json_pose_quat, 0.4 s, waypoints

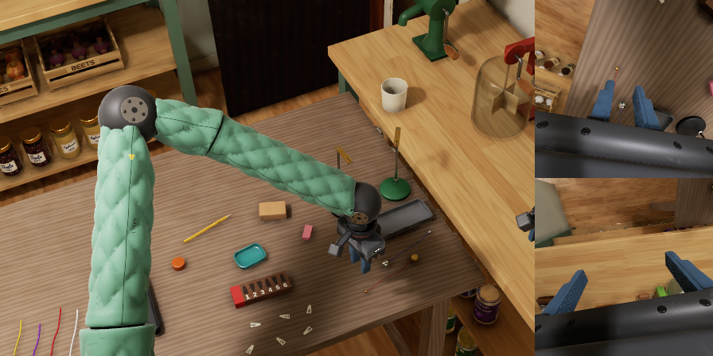R 893 79 362, 0 0 -100, 0 100 0, 110. L 679 408 107, 0 0 -100, -12 99 0, 27. Camera 144 -466 1513, 25 64 -73, 89 -45 -9
{"right": {"position": [0.893, 0.079, 0.362], "rotation": [0.001, 0.000, -1.000, 0.001], "gripper": 0.110}, "left": {"position": [0.679, 0.408, 0.107], "rotation": [0.001, 0.059, -0.998, -0.001], "gripper": 0.027}}

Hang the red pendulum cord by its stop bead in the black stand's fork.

{"right": {"position": [0.892, 0.079, 0.362], "rotation": [0.000, 0.000, -1.000, 0.000]}, "left": {"position": [0.684, 0.395, 0.063], "rotation": [-0.002, 0.061, -0.998, 0.002]}}
